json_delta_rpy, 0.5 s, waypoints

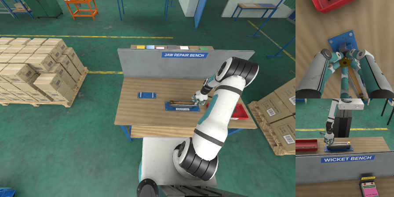R 560 -260 97, 0 0 -100, -26 96 0, 23, tips 0 -19 146, 19 -7 146, 12 16 146, -12 16 146, -18 -5 146. Base. Camera 15 186 944, 56 1 -83, 3 -100 0

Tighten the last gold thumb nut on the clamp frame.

{"arm": {"position": {"x": 0.1, "y": 0.3, "z": 1.2}, "rotation": {"roll": -0.1, "pitch": 0.1, "yaw": -60.5}, "grip": 0.05, "thumb": {"thumb_x": 0.0, "thumb_y": 13.5, "thumb_z": -7.5}, "index": {"index_x": -20.1, "index_y": 9.0, "index_z": -12.6}, "middle": {"middle_x": -12.5, "middle_y": -16.1, "middle_z": -12.1}, "ring": {"ring_x": 12.0, "ring_y": -16.1, "ring_z": -11.6}, "little": {"little_x": 19.6, "little_y": 5.0, "little_z": -12.1}}, "base": {"forward": -0.1, "left": 0.0, "turn_left": 0.0}}
